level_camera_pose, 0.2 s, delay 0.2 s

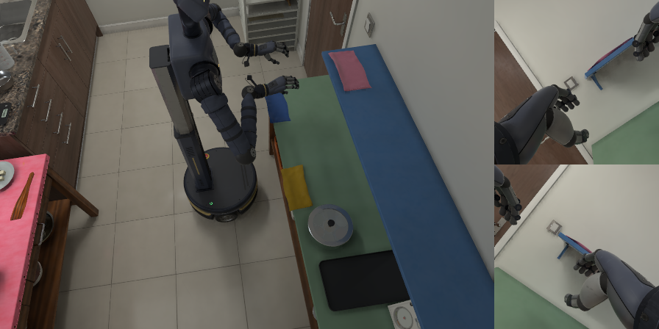R 141 1241 1156, 70 68 23, 65 -73 20, 53, tips 14 13 125, 21 81 126, 4 81 126, -13 81 121, -28 84 109. L 110 1240 1358, 73 68 -1, -68 73 0, 53, tips 15 -13 124, 21 -81 125, 4 -81 125, -13 -81 122, -28 -83 110. Base. Camera 2378, -5 86 50, 100 6 0
R535810539570568523565427520053t500500500i500500500m500500500r500500500l500500500 L528810590573568499432573500053t500500500i500500500m500500500r500500500l500500500 B500500500

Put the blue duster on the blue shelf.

R528825548574563523560422519053i500499500r500499500 L521825599578563500437578501053
